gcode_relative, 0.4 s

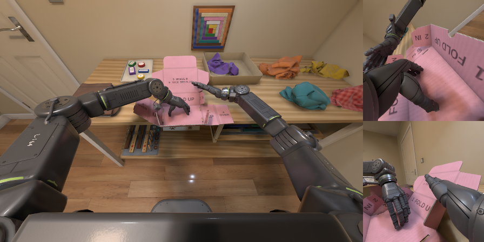R 606 -89 873, -27 82 -50, 77 50 41, 25, tips 46 87 62, 22 120 82, 3 129 86, -15 122 82, -34 103 71. L 548 15 813, 1 -2 -100, -12 99 -3, 81, tips 13 8 103, 18 -89 104, 3 -90 105, -10 -90 102, -23 -87 86. Base. Head 0 52. Camera 126 1 1293, 62 0 -79, 0 -100 0

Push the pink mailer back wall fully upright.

T1 G91 G1 X-15.5 Y-2.1 Z-8.7 A-1.1 B-3.0 C1.6 S24.8
T2 G91 G1 X0.0 Y0.0 Z0.0 A0.0 B0.0 C0.0 S80.5
